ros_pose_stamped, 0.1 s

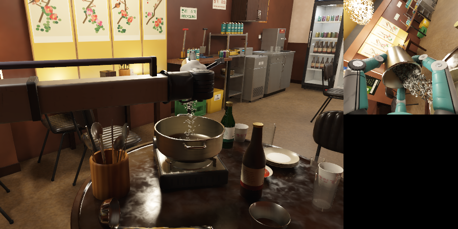R 200 1039 378, -75 66 -1, 0 -1 -100, 54, tips 0 -39 146, 27 18 145, -28 17 145. Camera 821 360 513, -69 66 -31, 69 73 0
pose: {position: {x: 0.2002, y: 1.0387, z: 0.3777}, orientation: {x: -0.646, y: -0.292, z: 0.294, w: 0.641}}
gripper: {position: 0.0539}
thumb: {thumb_x: 0.0000, thumb_y: -0.0394, thumb_z: 0.1461}
index: {index_x: 0.0275, index_y: 0.0179, index_z: 0.1449}
middle: {middle_x: -0.0277, middle_y: 0.0173, middle_z: 0.1449}

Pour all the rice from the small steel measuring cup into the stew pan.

pose: {position: {x: 0.2009, y: 1.0382, z: 0.4026}, orientation: {x: -0.614, y: -0.279, z: 0.306, w: 0.671}}
gripper: {position: 0.0393}
thumb: {thumb_x: 0.0000, thumb_y: -0.0072, thumb_z: 0.1335}
index: {index_x: -0.0051, index_y: -0.0034, index_z: 0.1255}
middle: {middle_x: 0.0054, middle_y: -0.0029, middle_z: 0.1254}
